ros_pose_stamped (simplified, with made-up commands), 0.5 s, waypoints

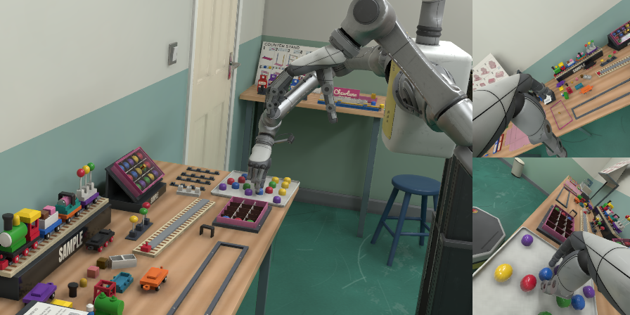R 485 -370 29, 0 1 -100, 19 98 1, 18, tips 15 27 134, 16 75 135, 7 47 80, -11 44 71. L 350 540 506, 0 0 -100, -100 0 0, 104, tips 9 10 133, 25 -112 135, 6 -113 135, -11 -113 131. Base. Camera 324 1904 802, 11 -95 -28, -99 -13 8
right_pose: {position: {x: 0.4852, y: -0.3701, z: 0.0294}, orientation: {x: 0.095, y: 0.995, z: 0.003, w: 0.001}}
right_gripper: {position: 0.0180}
right_thumb: {thumb_x: 0.0146, thumb_y: 0.0267, thumb_z: 0.1342}
right_index: {index_x: 0.0160, index_y: 0.0751, index_z: 0.1353}
right_middle: {middle_x: 0.0072, middle_y: 0.0467, middle_z: 0.0797}
right_ring: {ring_x: -0.0107, ring_y: 0.0437, ring_z: 0.0709}
left_pose: {position: {x: 0.3496, y: 0.5400, z: 0.5060}, orientation: {x: 0.707, y: -0.707, z: 0.000, w: 0.001}}
left_gripper: {position: 0.1037}
left_thumb: {thumb_x: 0.0088, thumb_y: 0.0099, thumb_z: 0.1331}
left_index: {index_x: 0.0249, index_y: -0.1125, index_z: 0.1348}
left_middle: {middle_x: 0.0065, middle_y: -0.1126, middle_z: 0.1353}
left_ring: {ring_x: -0.0114, ring_y: -0.1133, ring_z: 0.1313}
base: {forward: 0.0000, left: 0.0000, turn_left: 0.000}

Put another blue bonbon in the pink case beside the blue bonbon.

right_pose: {position: {x: 0.4852, y: -0.3701, z: 0.0274}, orientation: {x: 0.095, y: 0.995, z: -0.001, w: 0.000}}
right_gripper: {position: 0.0107}
right_thumb: {thumb_x: 0.0156, thumb_y: 0.0317, thumb_z: 0.1342}
right_index: {index_x: 0.0160, index_y: 0.0701, index_z: 0.1353}
right_middle: {middle_x: 0.0071, middle_y: 0.0469, middle_z: 0.0795}
right_ring: {ring_x: -0.0107, ring_y: 0.0438, ring_z: 0.0703}
left_pose: {position: {x: 0.3496, y: 0.5408, z: 0.5056}, orientation: {x: 0.707, y: -0.707, z: 0.000, w: 0.001}}
base: {forward: -0.0001, left: 0.0007, turn_left: 0.001}
